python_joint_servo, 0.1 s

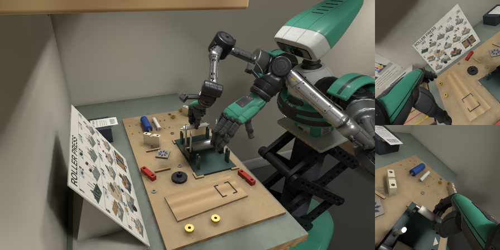R joints 130 16 -118 89 100 -105 153, 527 -112 902, 0 0 -100, 1 -100 0, 14, tips 15 33 123, 24 63 125, 6 63 125, -11 42 56, -22 42 51. L joints 94 56 -49 108 67 -97 42, 558 238 1041, 0 0 -100, -100 0 0, 96, tips 15 12 123, 21 -106 124, 4 -106 125, -12 -107 122, -28 -104 102. Torso joints 160. Base. Camera 898 767 1415, -31 -82 -47, -94 35 1
right.servo_j([2.275, 0.280, -2.064, 1.561, 1.744, -1.834, 2.662])
right.gripper.move(0.014)
right.move_thumb(0.015, 0.033, 0.123)
right.move_index(0.024, 0.063, 0.125)
right.move_middle(0.006, 0.063, 0.125)
right.move_ring(-0.011, 0.042, 0.056)
right.move_little(-0.022, 0.042, 0.051)
left.servo_j([1.641, 0.971, -0.861, 1.885, 1.164, -1.692, 0.731])
left.gripper.move(0.096)
left.move_thumb(0.015, 0.012, 0.123)
left.move_index(0.021, -0.106, 0.124)
left.move_middle(0.004, -0.106, 0.125)
left.move_ring(-0.012, -0.107, 0.122)
left.move_little(-0.028, -0.104, 0.102)
torso.move(0.160)
base.move(0.000, 0.000, 0.000)

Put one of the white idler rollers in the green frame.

right.servo_j([2.274, 0.267, -2.083, 1.550, 1.764, -1.816, 2.673])
right.gripper.move(0.000)
right.move_thumb(0.016, 0.047, 0.119)
right.move_index(0.023, 0.056, 0.123)
right.move_middle(0.006, 0.056, 0.122)
right.move_ring(-0.011, 0.043, 0.056)
right.move_little(-0.021, 0.041, 0.052)
left.servo_j([1.638, 0.972, -0.861, 1.885, 1.165, -1.689, 0.731])
